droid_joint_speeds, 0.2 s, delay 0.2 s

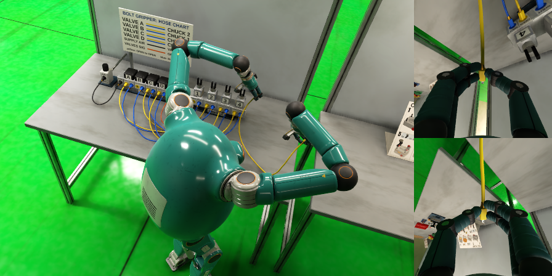R joints 102 56 -62 120 79 -100 -6, 457 -115 268, 47 -8 -88, 2 100 -8, 5, tips 0 -11 144, 12 9 146, -12 12 146. L joints 96 85 -65 126 86 -77 -26, 462 232 262, 49 -7 -87, 6 100 -4, 5, tips 0 11 145, 12 -11 146, -12 -13 147. Torso joints 477. Base. Camera -499 -676 1293, 42 55 -73, 84 -53 8

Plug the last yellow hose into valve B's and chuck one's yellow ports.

[0.02, -0.04, -0.02, -0.02, 0.00, -0.03, 0.02, 1.00, 0.000, 0.000, 0.000, 0.000, 0.000, 0.000, 0.000, 0.000, 0.000, 0.01, -0.01, 0.00, -0.01, 0.01, -0.03, -0.03, 1.00, 0.000, 0.000, 0.000, 0.000, 0.000, 0.000, 0.000, 0.000, 0.000, 0.000, 0.000, 0.000, 0.00]
